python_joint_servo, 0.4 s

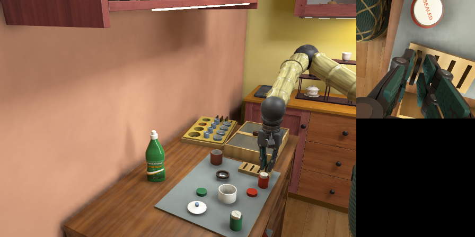R joints 110 38 74 136 100 77 2, 477 -45 814, -1 0 -100, 100 3 -1, 16. Torso joints 463. Camera 224 939 1408, 52 -77 -38, -83 -55 -2
arm.servo_j([1.925, 0.665, 1.293, 2.366, 1.742, 1.337, 0.040])
arm.gripper.move(0.016)
torso.move(0.463)

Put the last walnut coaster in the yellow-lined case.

arm.servo_j([1.915, 0.664, 1.296, 2.367, 1.731, 1.339, 0.044])
arm.gripper.move(0.000)
torso.move(0.464)
